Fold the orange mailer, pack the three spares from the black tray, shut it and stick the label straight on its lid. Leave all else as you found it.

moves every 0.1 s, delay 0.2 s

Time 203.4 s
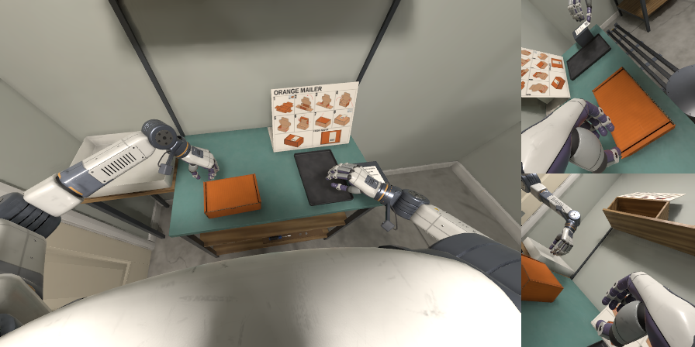C557 R565633327439566545447425539023t515529624i521566625m504567625r488567621l472568609e629584230 L446636334480598496404480482026t515474625i521433626m504433626r488433621l473431609e379582273 E491557

R538512496511511509500
R536515497510515508500
R535515498510517506500
R535516498509518506500
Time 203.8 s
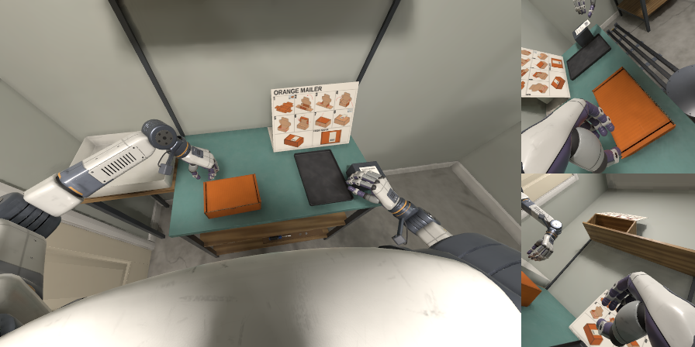C557 R582636324436547561464412530021t515529624i521565625m504566625r488566621l472568609e620595220 L446636334480598496404480482026t515474625i521433626m504433626r488433621l473431609e379582273 E491557

R535516498509518505500
R535517499510518505500
R535516499510518505500
R534516499509517506500
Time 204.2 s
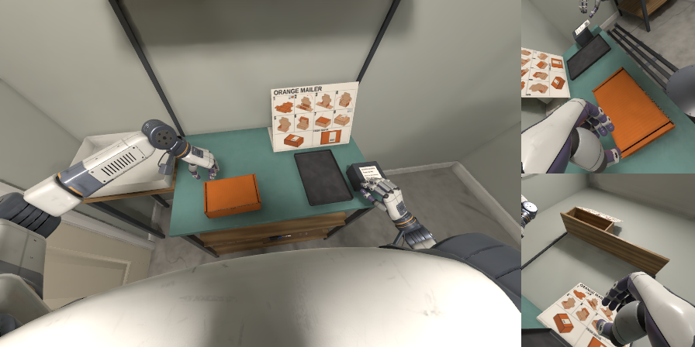C557 R597642324450533580478406526022t515528624i521565625m504566625r488566621l472568609e610605217 L446636334480598496404480482026t515474625i521433626m504433626r488433621l473431609e379582273 E491557

R535516499509517506500
R535516500510518506500
R534516500510518505500
R532515500509517505500
